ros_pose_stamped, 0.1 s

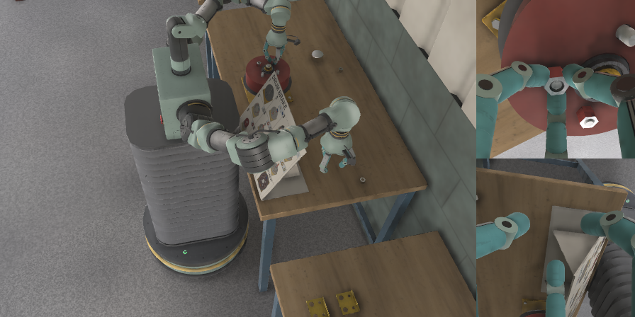R 443 -429 323, 1 1 -100, -93 36 0, 50, tips 0 -33 147, 28 16 147, -28 17 146. L 449 290 144, -9 -10 -99, -2 -99 10, 13, tips 0 15 147, 12 -7 145, -12 -6 146. Base. Camera -30 -1243 1518, 12 59 -80, 98 -20 0
right_pose: {position: {x: 0.4435, y: -0.4287, z: 0.3234}, orientation: {x: -0.564, y: 0.826, z: 0.000, w: 0.004}}
right_gripper: {position: 0.0500}
right_thumb: {thumb_x: 0.0000, thumb_y: -0.0334, thumb_z: 0.1466}
right_index: {index_x: 0.0284, index_y: 0.0163, index_z: 0.1466}
right_middle: {middle_x: -0.0284, middle_y: 0.0165, middle_z: 0.1463}
left_pose: {position: {x: 0.4489, y: 0.2898, z: 0.1443}, orientation: {x: 0.998, y: -0.012, z: -0.045, w: 0.050}}
left_gripper: {position: 0.0128}
left_thumb: {thumb_x: 0.0000, thumb_y: 0.0151, thumb_z: 0.1466}
left_index: {index_x: 0.0125, index_y: -0.0069, index_z: 0.1447}
left_middle: {middle_x: -0.0125, middle_y: -0.0061, middle_z: 0.1462}
base: {forward: 0.0000, left: 0.0000, turn_left: 0.000}

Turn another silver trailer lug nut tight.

right_pose: {position: {x: 0.4435, y: -0.4288, z: 0.3233}, orientation: {x: -0.564, y: 0.826, z: 0.000, w: 0.004}}
right_gripper: {position: 0.0503}
right_thumb: {thumb_x: 0.0000, thumb_y: -0.0337, thumb_z: 0.1470}
right_index: {index_x: 0.0287, index_y: 0.0160, index_z: 0.1468}
right_middle: {middle_x: -0.0285, middle_y: 0.0167, middle_z: 0.1465}
left_pose: {position: {x: 0.4490, y: 0.2901, z: 0.1453}, orientation: {x: 0.943, y: -0.327, z: -0.026, w: 0.060}}
left_gripper: {position: 0.0000}
left_thumb: {thumb_x: 0.0000, thumb_y: -0.0034, thumb_z: 0.1364}
left_index: {index_x: -0.0055, index_y: 0.0051, index_z: 0.1337}
left_middle: {middle_x: 0.0116, middle_y: 0.0046, middle_z: 0.1300}
